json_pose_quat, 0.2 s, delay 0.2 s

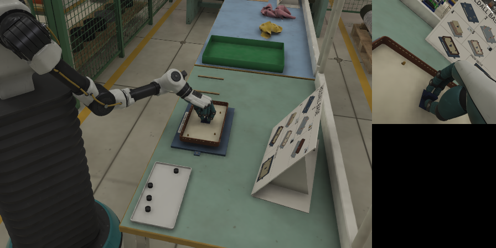R 603 -330 853, 14 -18 -97, 57 -79 23, 12, tips 15 32 124, 24 59 125, 6 60 125, -10 43 56, -22 41 51. Base. Camera -255 -1187 1687, 53 61 -58, 77 -64 3
{"arm": {"position": [0.603, -0.330, 0.853], "rotation": [0.108, 0.945, 0.305, 0.037], "gripper": 0.012, "thumb": [0.015, 0.032, 0.124], "index": [0.024, 0.059, 0.125], "middle": [0.006, 0.060, 0.125], "ring": [-0.010, 0.043, 0.056], "little": [-0.022, 0.041, 0.051]}, "base": [0.000, 0.000, 0.000]}

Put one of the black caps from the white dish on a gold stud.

{"arm": {"position": [0.603, -0.331, 0.853], "gripper": 0.022, "thumb": [0.015, 0.028, 0.124], "index": [0.024, 0.066, 0.125], "middle": [0.006, 0.066, 0.125], "ring": [-0.010, 0.041, 0.061], "little": [-0.022, 0.040, 0.058]}}
